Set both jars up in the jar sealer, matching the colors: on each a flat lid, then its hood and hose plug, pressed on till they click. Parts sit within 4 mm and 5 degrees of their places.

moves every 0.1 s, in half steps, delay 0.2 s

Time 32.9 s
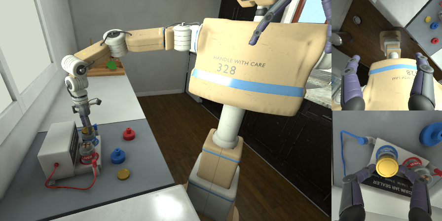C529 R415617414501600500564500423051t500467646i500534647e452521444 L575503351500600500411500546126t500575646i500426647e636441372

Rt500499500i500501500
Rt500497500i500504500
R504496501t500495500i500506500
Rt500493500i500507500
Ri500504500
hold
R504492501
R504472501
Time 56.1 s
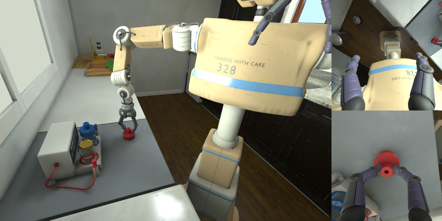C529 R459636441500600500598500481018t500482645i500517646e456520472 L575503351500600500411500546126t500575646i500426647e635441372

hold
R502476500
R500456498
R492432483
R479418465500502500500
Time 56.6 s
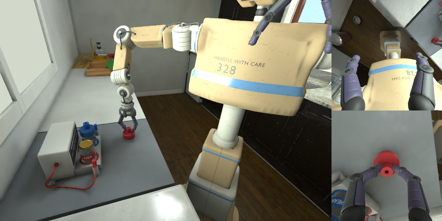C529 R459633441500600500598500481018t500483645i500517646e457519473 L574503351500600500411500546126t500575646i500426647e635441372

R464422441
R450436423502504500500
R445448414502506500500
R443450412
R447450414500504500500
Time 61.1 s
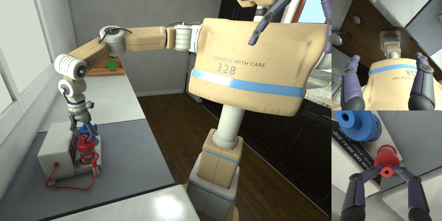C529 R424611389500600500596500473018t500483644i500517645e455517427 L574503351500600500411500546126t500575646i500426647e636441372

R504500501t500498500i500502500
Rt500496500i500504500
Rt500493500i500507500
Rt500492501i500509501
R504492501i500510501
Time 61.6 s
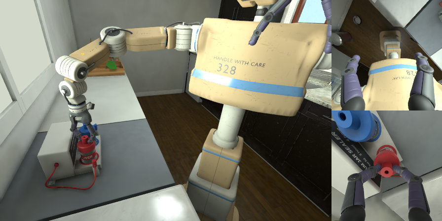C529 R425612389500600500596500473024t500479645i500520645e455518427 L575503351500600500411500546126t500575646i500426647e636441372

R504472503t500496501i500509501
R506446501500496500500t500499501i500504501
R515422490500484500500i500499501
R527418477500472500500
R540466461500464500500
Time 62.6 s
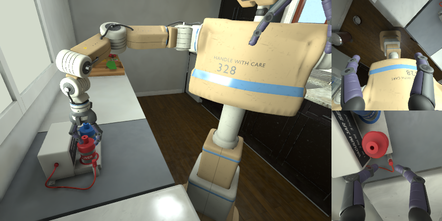C529 R435608377500600501600500507039t500472646i500527647e456514421 L575503350500600500411500545126t500575646i500426647e635441372

R513530494
R506508499
hold
hold
hold
hold
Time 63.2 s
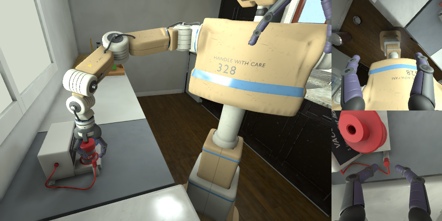C529 R438619373500600500599500516039t500472646i500527647e460521415 L575503351500600500411500546126t500575646i500426647e636441372

hold
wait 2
R504516503t500504499i500495499
R502534502t500513496i500481494
R502540502t500505499i500493498
R504528503500500502500t500513496i500481493
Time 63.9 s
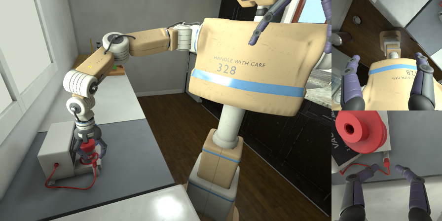C529 R438621373500600500599500516035t500474646i500525647e460522414 L575503351500600500411500546126t500575646i500426647e636441372

R504514503t500496502i500507503
Rt500496502i500507503
R504498503t500493503i500511504
Rt500497501i500505501
hold
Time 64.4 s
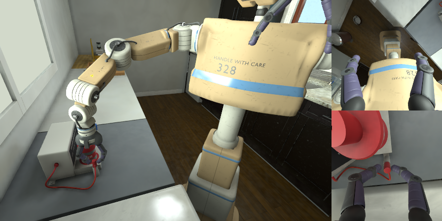C529 R437627373500600500599500516025t500478646i500520646e462527412 L575503351500600500411500546126t500575646i500426647e636441372

hold
Rt500505500i500495500
hold
Rt500505500
Rt500505500i500495500
Rt500505500i500495500
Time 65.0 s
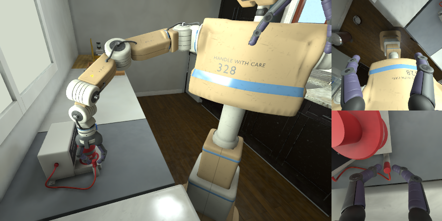C529 R438627373500600500599500516023t500480646i500520646e462527412 L574503351500600500411500546126t500575646i500426647e636441372

Rt500505500i500495500
Rt500505500i500495500
Rt500510496i500486494
Rt500520489i500471484
Rt500526484i500462475
Rt500525485i500463477
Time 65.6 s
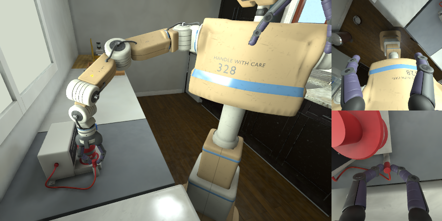C529 R438627373500600500599500516013t500486647i500515647e462527412 L574503351500600500411500546126t500575646i500426647e636441372

Rt500526485i500461476
hold
Ri500461475
hold
R504490503
R504478503
R504460503
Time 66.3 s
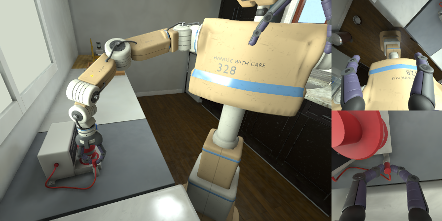C529 R438627373500600500599500516009t500488645i500514646e462527412 L574503351500600500411500546126t500575646i500426647e636441372

R504444503e489460507
R499426508500502500500
R492408517500504500500
R482404530502506500500
R472408541502508500500
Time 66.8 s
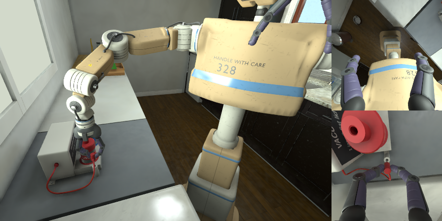C529 R437618373499600500599501516009t500488645i500514646e459519416 L574503351500600500411500546126t500575646i500426647e636441372

R463420553500508498500
R453434562500508498500
R460462555500506500500
R475498537502504500500
R489518519
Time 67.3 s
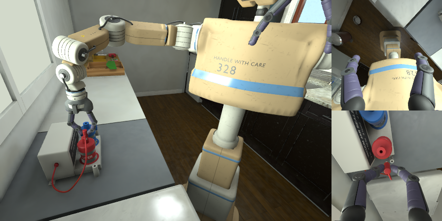C529 R428595384500600500600500509009t500488645i500514646e454507428 L574503351500600500411500546126t500575646i500426647e636441372

hold
hold
hold
R504496503
hold
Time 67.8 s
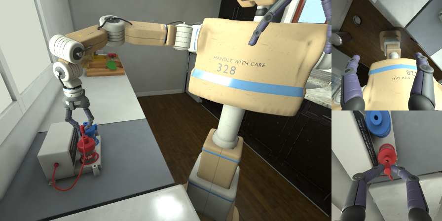C529 R424597389500600501600500508009t500488645i500514646e454508429 L574504350500600500411500546126t500575646i500426647e636441372

R504500503
R506504501
R508510501
R506514503498500500500
R503516504
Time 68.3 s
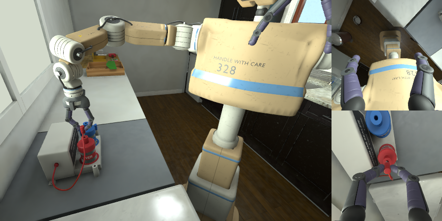C529 R424597389500600501600500508009t500488645i500514646e454509429 L574503351500600500411500546126t500575646i500426647e636441372

R504518503
R504520503
R504522503
R504522503
R504526503
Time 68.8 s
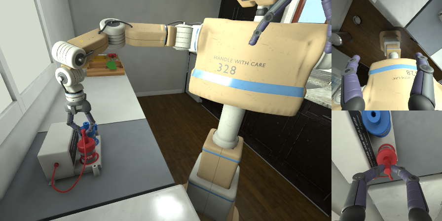C529 R424602389500600500600500508009t500488645i500514646e454511429 L575503351500600500411500546126t500575646i500426647e636441372

R504522503
R504524503
R504526503i500462477
hold
R504518503
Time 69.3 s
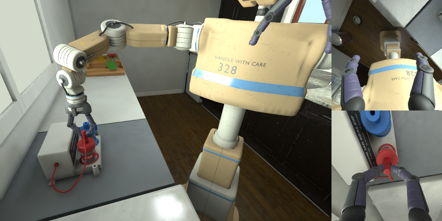C529 R424604389500600499600500507009t500488644i500513644e454512429 L575503351500600500411500546126t500575646i500426647e635441372

R504510503
R504500503
R504490503
R504486503
hold
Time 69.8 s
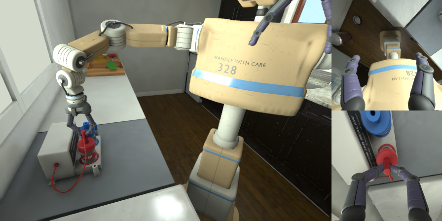C529 R424603389500600500600500508009t500488644i500513645e454512429 L574504351500600500411500546126t500575646i500426647e635441372

R508488503
hold
hold
hold
hold
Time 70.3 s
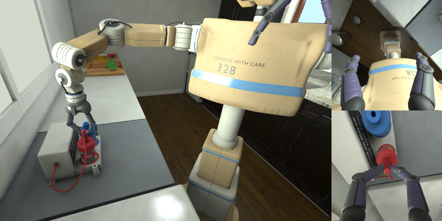C529 R424602389500600500600500508010t500487645i500513645e454511430 L575503351500600500411500546126t500575646i500426647e636441372

R504500501t500514494i500479491
R504504501t500501500i500499500
Rt500498500i500502500
R504500503t500496500i500504500
R504500503t500494500i500506500
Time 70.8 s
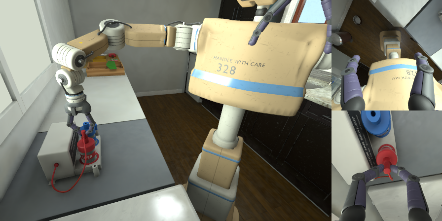C529 R424603389500600500600500508011t500487645i500514646e454512429 L574503351500600500411500546126t500575646i500426647e636441372

R504496503t500492500i500507500
R504476503t500493501i500505501
R503454508t500497501
R500442532500498500500
R494448562500496500500
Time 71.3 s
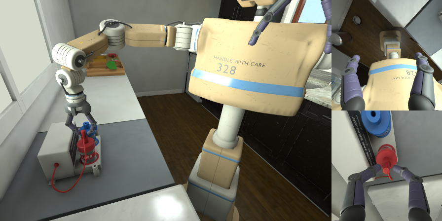C529 R424602389500600500600500508027t500478645i500521646e454511430 L574503351500600500411500546126t500575646i500426647e636441372

R489482585500496500500
R485516597500496500500
R484534601500494500500
R485538599500494500500
R487540599500494500500
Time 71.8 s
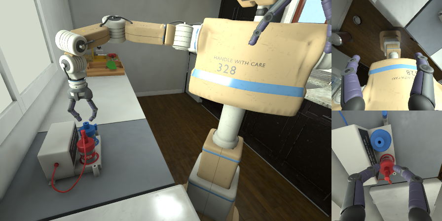C529 R421595405500600499599500510029t500477646i500523647e452508446 L575503351500600500411500546126t500575646i500426647e636441372

R487542595
R488554587502496502500
R488566573502496502500
R494564548
R499550522
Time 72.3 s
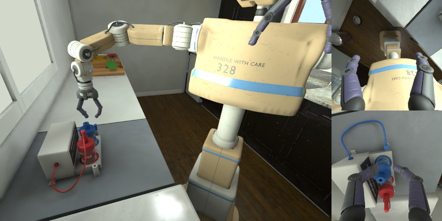C529 R417607429500600500599500515029t500477646i500522647e453513461 L575503351500600500411500545126t500575646i500426647e636441372

R503528506
hold
hold
hold
R504516501
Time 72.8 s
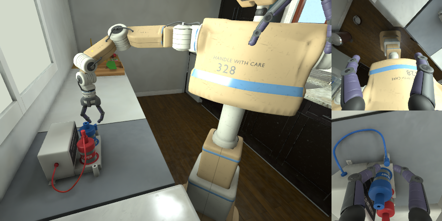C529 R416619435500600500599500516029t500477646i500522647e453517461 L574504350500600500411500546126t500575646i500426647e636441372

R504534501500498498500
R502538500
R502528500
R504514501
hold
